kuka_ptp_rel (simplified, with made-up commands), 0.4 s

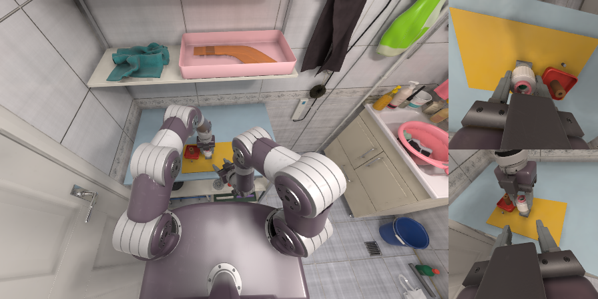R joints -31 23 80 88 0 -69 1, 389 11 964, 73 44 -52, 52 -86 -1, 54. L joints -13 60 25 65 0 30 -165, 513 85 892, 0 0 -100, -4 100 0, 48. Torso joints 854. Base. Camera 12 -1 1715, 53 -1 -85, -2 -100 0

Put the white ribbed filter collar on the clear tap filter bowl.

L: PTP_REL {A1 -0.03, A2 -0.13, A3 0.14, A4 0.14, A5 -0.12, A6 -0.32, A7 -1.48}
L: GRIP(64.2)
